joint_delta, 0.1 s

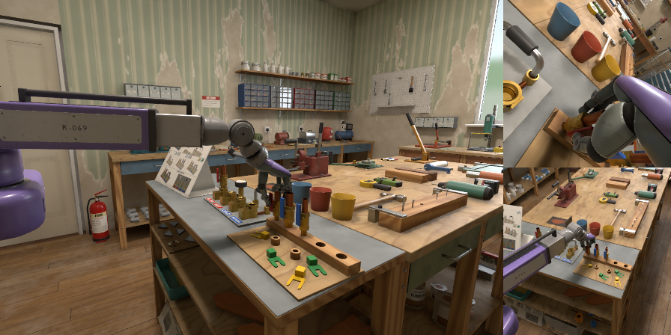R joints 23 88 83 4 -50 -18, 677 -244 92, -2 -12 -99, 99 -15 0, 28, tips 15 25 122, 24 68 123, 6 69 122, -8 31 76, -17 32 68. Torso joints 677. Base. Camera 167 -767 323, 62 77 -18, 78 -63 0

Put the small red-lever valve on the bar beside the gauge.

R500501501499499501485t501513496i499492498m500494498r500499496l501499496 B500500500
